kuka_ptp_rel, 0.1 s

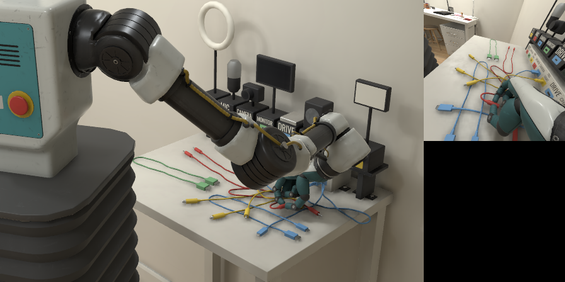R joints 15 43 66 84 -90 -59, 369 -420 13, -31 26 -91, 66 76 0, 0, tips 18 35 106, 19 54 108, 7 45 63, -10 42 56, -22 42 51. Torso joints 422. Base. Camera -1021 -607 809, 88 23 -41, 26 -97 1

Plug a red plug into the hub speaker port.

PTP_REL {A1 0.53, A2 -0.54, A3 -1.33, A4 -0.65, A5 0.05, A6 -0.93}
SET_thumb({thumb_x -0.6, thumb_y 1.7, thumb_z -0.7})
SET_ring({ring_x 0.5, ring_y 1.5, ring_z -0.7})
